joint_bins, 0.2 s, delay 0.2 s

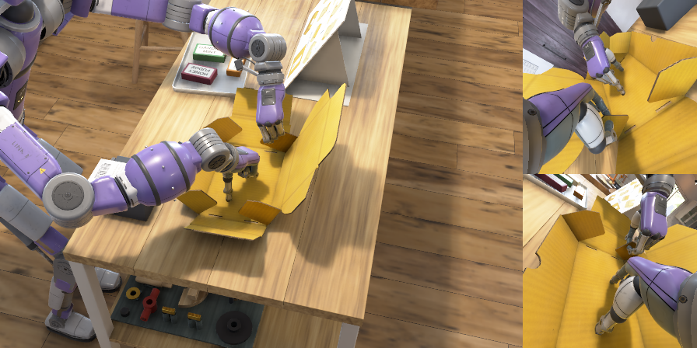R joints 90 27 -64 81 74 -59 -25, 588 -25 16, 6 -2 -100, 39 92 1, 55, tips 12 -2 125, 16 92 128, 6 45 63, -10 43 56. L joints 96 31 -62 69 90 -64 -62, 637 103 55, 24 2 -97, -9 100 -1, 0, tips 17 -37 105, 19 -52 108, 7 -45 63, -10 -43 56. Torso joints 370. Base. Camera 863 -976 1088, -16 67 -72, 97 24 1

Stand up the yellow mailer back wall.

128 128 128 127 128 128 127 107 128 128 128 128 128 128 128 128 128 128 128 128 125 129 128 130 127 130 128 0 128 128 128 128 128 128 128 128 128 128 128 128 128 128 128 128
